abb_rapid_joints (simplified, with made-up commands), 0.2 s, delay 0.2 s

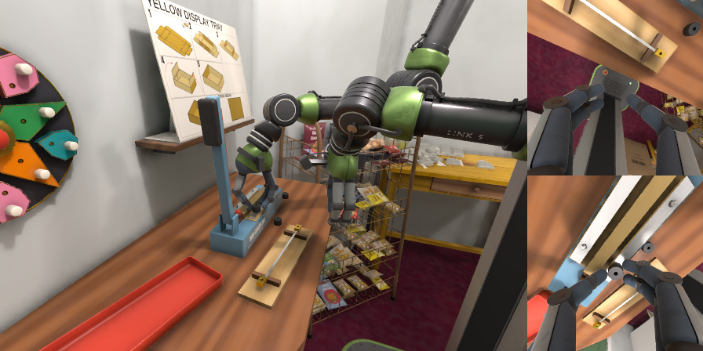R joints -32 13 76 9 -52 165, 511 68 86, -4 -3 -100, -72 -69 5, 20, tips 0 -19 145, 12 18 147, -12 18 146. L joints -13 -25 118 35 -73 117, 316 108 118, 0 0 -100, 32 -95 0, 30, tips 0 24 145, 12 -23 146, -12 -23 146. Torso joints 826. Base. Camera 296 620 382, 31 -88 -35, -94 -34 2
T_ROB_R: MoveAbsJ [-32.5,12.5,76.0,8.8,-52.2,165.5], v10, fine, tool0;
T_ROB_R: g_MoveTo 20.5;
T_ROB_R: Set_thumb [0.0,-19.3,145.4];
T_ROB_R: Set_index [11.5,18.4,146.7];
T_ROB_R: Set_middle [-11.5,18.2,146.5];
T_ROB_L: MoveAbsJ [-12.5,-25.4,118.2,35.1,-72.8,116.6], v10, fine, tool0;
T_ROB_L: g_MoveTo 29.9;
T_ROB_L: Set_thumb [0.0,24.0,144.8];
T_ROB_L: Set_index [11.5,-23.1,146.5];
T_ROB_L: Set_middle [-11.5,-23.0,146.2];
Set_torso [826.1];
Set_base [0.0,0.0,0.0];

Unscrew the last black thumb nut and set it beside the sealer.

T_ROB_R: MoveAbsJ [-32.3,12.4,76.1,9.9,-52.4,163.7], v30, fine, tool0;
T_ROB_R: g_MoveTo 0.1;
T_ROB_R: Set_thumb [0.0,-9.0,142.6];
T_ROB_R: Set_index [11.5,10.3,144.4];
T_ROB_R: Set_middle [-11.5,10.6,144.4];
T_ROB_L: MoveAbsJ [-12.6,-25.4,118.2,35.1,-72.8,116.7], v10, fine, tool0;
T_ROB_L: g_MoveTo 29.7;
T_ROB_L: Set_thumb [0.0,24.0,144.7];
T_ROB_L: Set_index [11.5,-23.2,146.4];
T_ROB_L: Set_middle [-11.5,-23.1,146.1];
